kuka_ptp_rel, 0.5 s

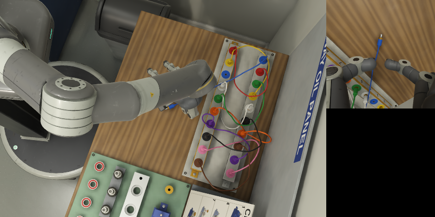R joints 40 56 48 104 149 -63 99, 562 -19 81, -14 4 -99, -63 77 12, 15, tips 0 -20 158, 30 125 157, 0 18 160, -30 119 162. Torso joints 871. Base. Camera 543 -364 1408, -2 23 -97, 99 10 0

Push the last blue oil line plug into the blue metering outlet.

PTP_REL {A1 -2.86, A2 4.88, A3 -3.86, A4 -1.47, A5 -4.94, A6 4.27, A7 -0.14}
GRIP(14.8)
